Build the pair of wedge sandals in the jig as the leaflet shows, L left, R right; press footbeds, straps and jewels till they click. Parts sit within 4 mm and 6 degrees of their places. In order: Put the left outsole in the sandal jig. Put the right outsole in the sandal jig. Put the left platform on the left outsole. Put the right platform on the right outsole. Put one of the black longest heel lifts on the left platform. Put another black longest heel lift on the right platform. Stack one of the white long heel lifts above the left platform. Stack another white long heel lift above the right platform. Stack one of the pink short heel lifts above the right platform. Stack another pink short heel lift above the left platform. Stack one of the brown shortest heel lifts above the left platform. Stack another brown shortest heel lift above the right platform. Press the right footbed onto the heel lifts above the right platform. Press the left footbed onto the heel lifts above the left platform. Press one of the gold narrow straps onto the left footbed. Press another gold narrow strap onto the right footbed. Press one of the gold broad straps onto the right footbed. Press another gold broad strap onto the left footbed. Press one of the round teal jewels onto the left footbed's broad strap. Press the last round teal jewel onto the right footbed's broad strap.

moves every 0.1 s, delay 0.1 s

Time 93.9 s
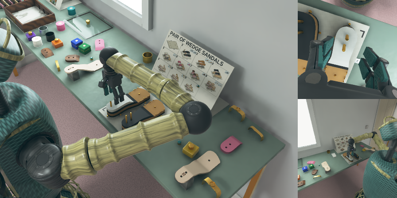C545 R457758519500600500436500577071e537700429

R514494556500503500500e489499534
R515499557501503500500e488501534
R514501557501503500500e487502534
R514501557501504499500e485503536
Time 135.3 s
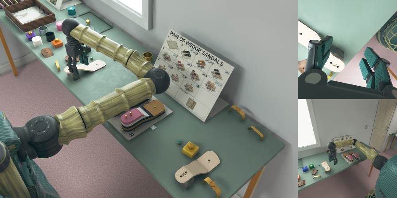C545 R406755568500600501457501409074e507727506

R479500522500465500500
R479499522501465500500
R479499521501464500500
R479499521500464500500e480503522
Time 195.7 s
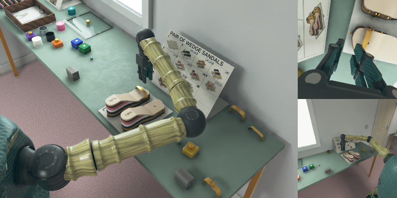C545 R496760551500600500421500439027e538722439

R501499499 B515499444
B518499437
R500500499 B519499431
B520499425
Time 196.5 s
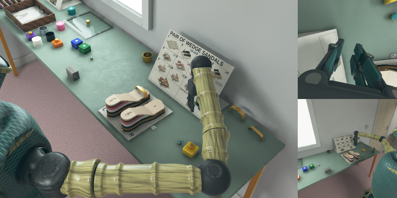C545 R555760497500600500403500475027e549722378

B519499432
B517499437
B515499445
B512499454
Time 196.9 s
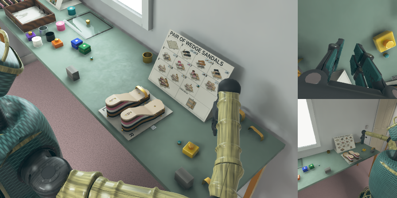C545 R576760462500600500400500496027e545722347

R499499502 B510499463
B507499475
R499499502 B504500486
R498499503
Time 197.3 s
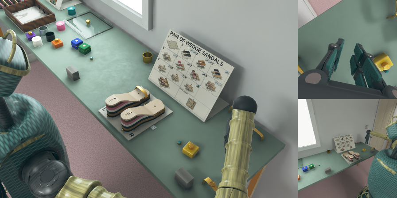C545 R584760441500600500400500508027e540722330

hold
hold
R500500500
hold
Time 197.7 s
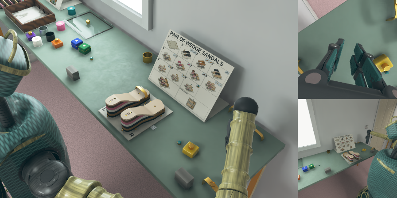C545 R584760440500600500400500508027e540721330

hold
hold
R504499505
R510499511500498500500
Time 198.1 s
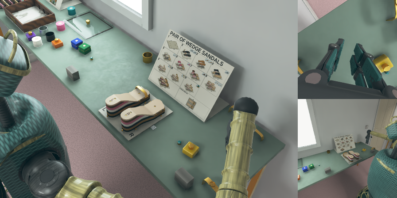C545 R584760440500600500400500508027e540721330

R517500520500493500500
R524500527500488500503
R532499535500482499500e513497542
R537499540500477499504e513500548
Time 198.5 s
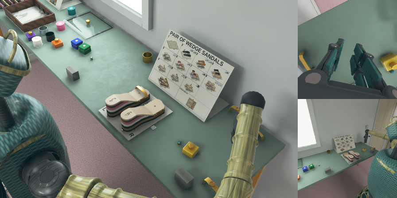C545 R593760450499600500400499495029e543720339

R539500542500474499500e512500553
R539499542501474499500e510497556
R537500540501478499500e507496555
R534502536500483498500e504497551
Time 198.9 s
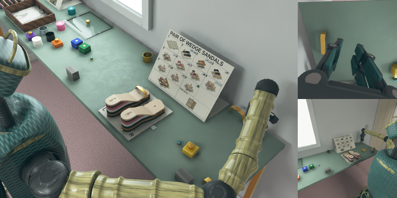C545 R613760470499600500410499455031e550719368

R526508529500490498500e502501541
R519513522e501506531
R512514512e500505516
R505512505e500505504
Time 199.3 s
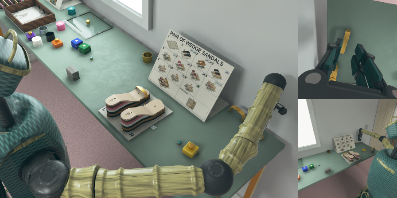C545 R622766479499600500415499448031e550720383

R500506500e500504497
Re500502497
hold
hold
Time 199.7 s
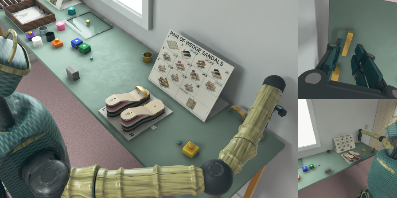C545 R622767479500600500415500448031e551721383

hold
hold
R500505501
R501511501
R501515501
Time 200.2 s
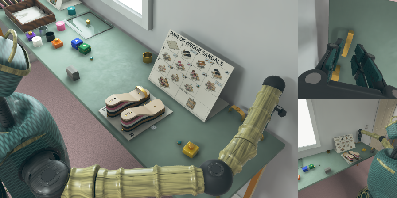C545 R622769479500600500415500448031e551721383

R500516500
R499513500
R500510500
R500508500
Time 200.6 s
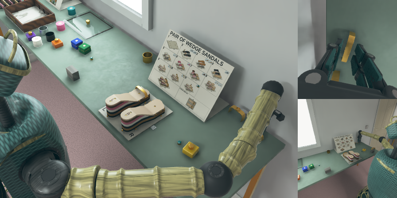C545 R623776479500600500415500448031e551724383

R499507500
R499504500
hold
hold
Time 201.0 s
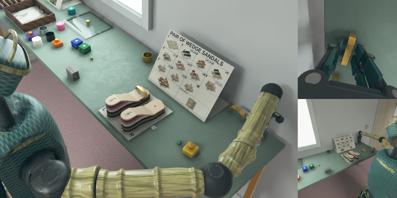C545 R623778479500600500415500448031e551725382

R499499501500500499490
hold
hold
R500499500
R500499500500500500479
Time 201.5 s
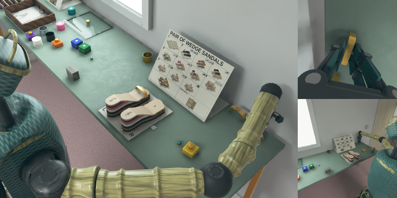C545 R623778479501600500415501448021e551725382

hold
hold
hold
hold
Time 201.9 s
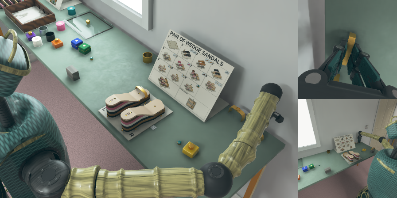C545 R623778479501600500415501448013e551725382

hold
R499492500501500500500
R498482500502500499500e500496495
R494470501502500498500e499491492
R487463502502500498500e499486490
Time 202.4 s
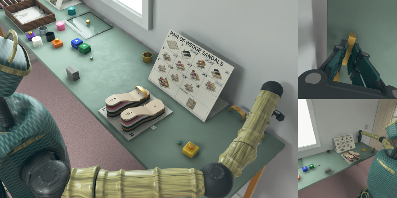C545 R622771479503600502415503448013e551723380

R471464504502499499500e499487484
R455473506502499499500e499492478
R446485508502499499500e499496478
R443494509502499499500e499499481
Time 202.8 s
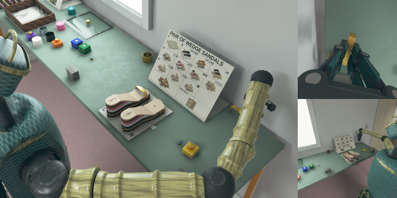C545 R608759482506600505415507447013e550719374

R441499510502498499500e499502484
R441500510502498499500e499502487
R441501512501497500500e499500492
R442501514501497500500e500500499
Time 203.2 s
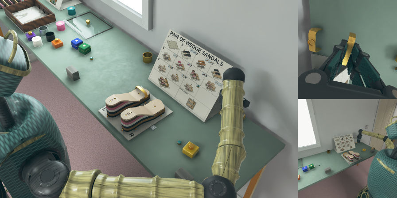C545 R583759486508599508417512445013e549719366

R442501516502497499500e500499502
R443500516502498499500e501500508
R443500518502498499500e501499512
R443500520502497499500e501497517
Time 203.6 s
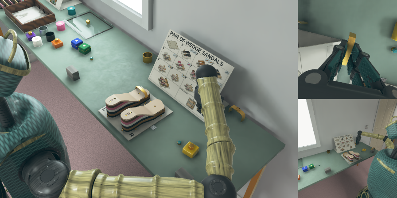C545 R558758493510599511420515443013e549718367

R443501521501497499500e501497523
R445499522502498499500e501497525
R445501524502498499500e500496531
R446501525502498499500e499494534
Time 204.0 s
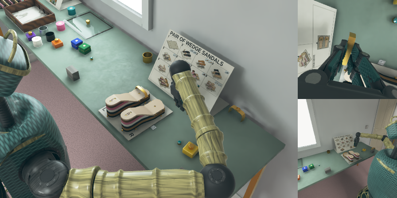C545 R533759503512598514422519440013e550717375

R450500525502498499500e498494535
R454501523502498498500e498498534
R464507518502499498500
R475514514502500499500
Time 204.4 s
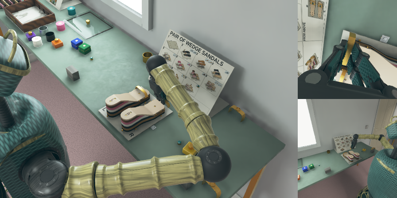C545 R511760514515597518424523439013e549714393

R486515508502500499500
R494513503502499499500
R499507500
R500502499501500500500e501505497
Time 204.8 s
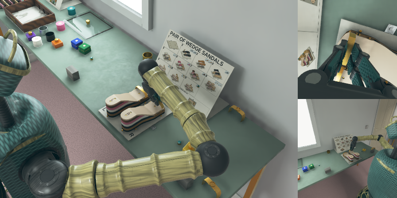C545 R507765516517597520425525439013e549715396

R500500500e501505498
hold
hold
R500502501
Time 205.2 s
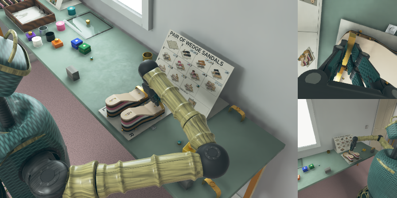C545 R507766516517596521425526439013e549717396

R501505501
R501506501
R500504501
R499502502
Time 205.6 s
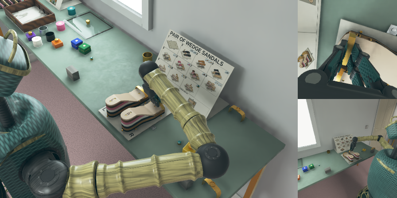C545 R508768517517596521425526439013e549718396

R498501503499500500500
R497502502497500498500
R498503501496501497500
R498503500497501498500
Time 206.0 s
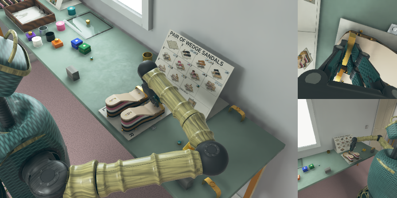C545 R507769517519597517425525438013e549716399

R498502498498500500500
R500501499495499506500e500504503
R503502502490500512500
R503503503492500510500
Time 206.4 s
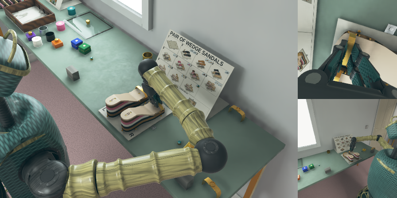C545 R507769517510599508424513437013e549717402

hold
R500501500
hold
R501502501499500500500
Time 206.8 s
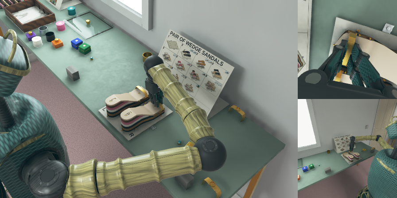C545 R507769518507600506424509436013e548717402

R502503502497500503500e500507504
R503505503495500506500
R503507502496500505500
R502509501
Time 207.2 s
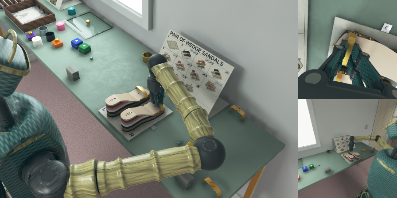C545 R508770518500600500423500436013e548719405

R501511501
R501513501
hold
hold
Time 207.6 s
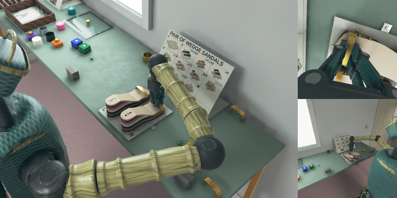C545 R508770518501600501423501436013e548719405

R502506501
R502501501499500500514
R502500501
R501500501500500500500
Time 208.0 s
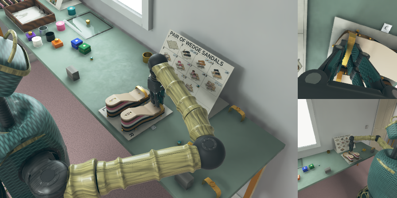C545 R508770519501600500423500436019e548718405

hold
R499497500e500502501
R500491500
R501485497
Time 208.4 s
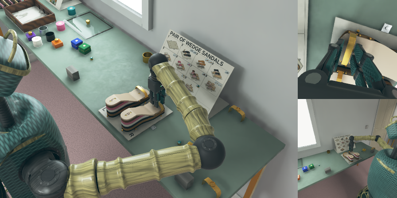C545 R508769519501600500423500436027e548718405

R507481485e502492484
R514482470e505496467
R521489457500501500500e506499453
R524496449500501500503e505502444
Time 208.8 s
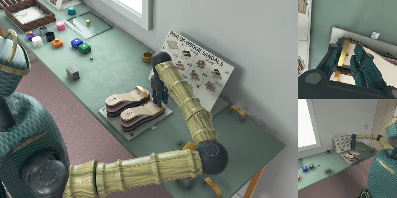C545 R513762509501600500423501436027e549716398

R525499447e503505440
R525500447500501500500e500506440
R525501447499502500500e497505441
R526500446499502500503e494506440
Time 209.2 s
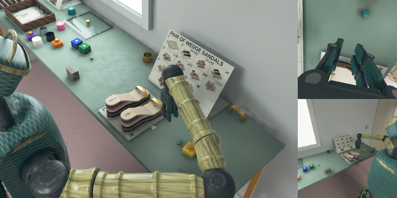C545 R524762486501600501422501437030e550718372

R526500446e490504442
R525500446499501500500e488506442
R525500446499502501500e485507444
R525499447499502500504e482504444
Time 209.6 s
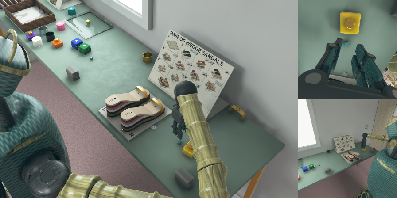C545 R535761462501600501421501439033e545720345

R526500447499502500500e480506447
R526499447e478506449
R525500447499501500500e476506451
R524500447500502500500e475509455
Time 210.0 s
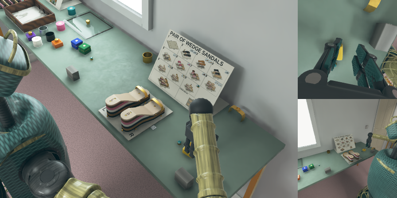C545 R547762435500600500419500441037e533724316

R524499450
R523500453499501499503
R518500461
R514500469
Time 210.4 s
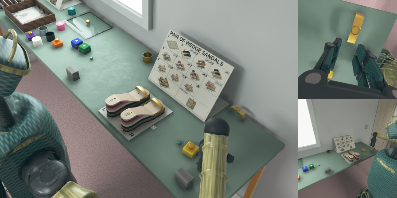C545 R556762416501600501418501443040e524726303

R510501479
R506502487
R502502495500500500500
hold
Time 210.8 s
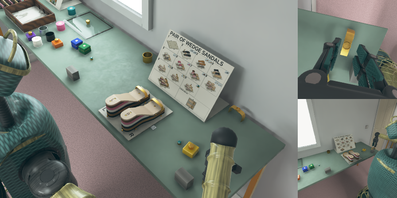C545 R560763407501600500418501443040e519727296

hold
R500499501
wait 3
R499499501
hold
hold
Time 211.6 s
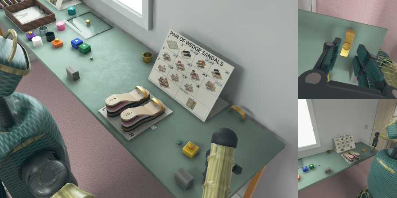C545 R560763407500600500418501443040e518727296

hold
R501505501
R501511501500501501500
R501515501
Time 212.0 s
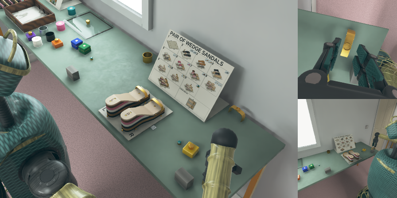C545 R560764408500600500418500443040e519727296

R501516501
R500514500
R499510500
R499508501
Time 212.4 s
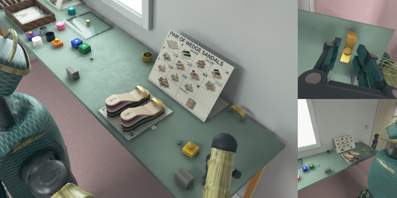C545 R560771408499600500418500443040e518728295

R499507501
hold
R500500500
R500499500500500500489
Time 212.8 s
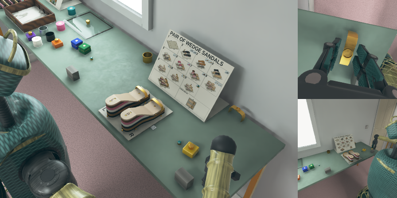C545 R560773408500600500418500443040e518728295

hold
hold
hold
R499499501500500500481
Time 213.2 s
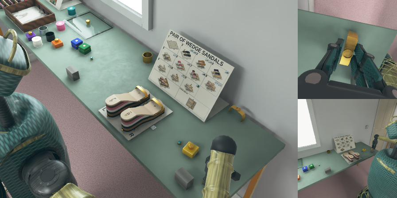C545 R561773408499600500418500443029e518728295

hold
hold
hold
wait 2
R500491500500500499500
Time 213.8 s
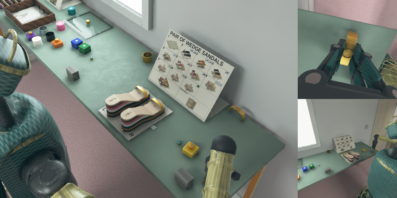C545 R560773408499600500418500443021e518728295

R499481501501500499500
R494470508502500499500
R489464517
R481468532501500499500e518493523
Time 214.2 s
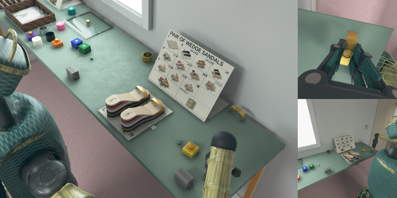C545 R560766409501600502417502444021e518727296

R473476546501500499500e524494531
R469487552501499499500
R469494553502498499500
R468498553502498499500
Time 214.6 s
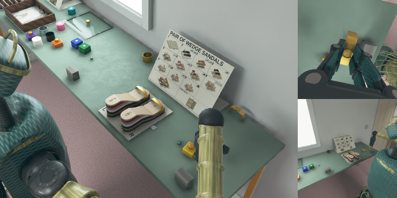C545 R548755430503600504418504443021e531722313

R468499553502498499500e523492544
R468500554502498499500e523495549
R468500553502498499500e521495551
R468500553503498499500
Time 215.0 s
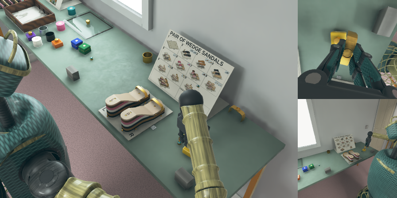C545 R534754453505600506420507441021e542719335

R468500553
R468499554502498499500e514492558
R469500554502498499500e511494560
R469500553502498499500e508494559
